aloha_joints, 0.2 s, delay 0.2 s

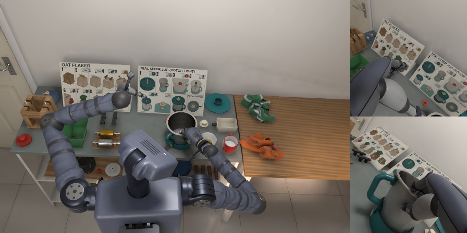R joints -1 55 -17 120 43 -22 10, 516 -223 141, 48 30 -82, 72 39 57, 0, tips 18 41 124, 21 58 125, 2 51 124, -12 50 121, -27 57 108. L joints 98 27 -70 111 -126 98 -38, 570 26 449, 47 -59 -66, -67 -72 17, 96, tips 15 12 123, 21 -106 124, 4 -106 125, -13 -107 122, -28 -104 102. Torso joints 791. Base. Camera -392 -49 1460, 62 -8 -78, -7 -100 5
[1.705, 0.477, -1.220, 1.940, -2.197, 1.718, -0.655, 1.00, 0.015, 0.012, 0.123, 0.021, -0.106, 0.124, 0.004, -0.106, 0.125, -0.013, -0.107, 0.122, -0.028, -0.104, 0.102, -0.019, 0.961, -0.295, 2.086, 0.748, -0.387, 0.181, 0.00, 0.018, 0.041, 0.124, 0.021, 0.058, 0.125, 0.002, 0.051, 0.124, -0.012, 0.050, 0.121, -0.027, 0.057, 0.108, 0.791, 0.000, 0.000, 0.000]

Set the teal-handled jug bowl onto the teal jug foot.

[1.705, 0.477, -1.220, 1.939, -2.197, 1.718, -0.655, 1.00, 0.015, 0.012, 0.123, 0.021, -0.106, 0.124, 0.004, -0.106, 0.125, -0.013, -0.107, 0.122, -0.028, -0.104, 0.102, -0.024, 0.961, -0.293, 2.087, 0.747, -0.381, 0.180, 0.30, 0.015, 0.023, 0.124, 0.021, 0.076, 0.125, 0.001, 0.068, 0.125, -0.014, 0.067, 0.122, -0.028, 0.075, 0.109, 0.791, 0.000, 0.000, 0.000]
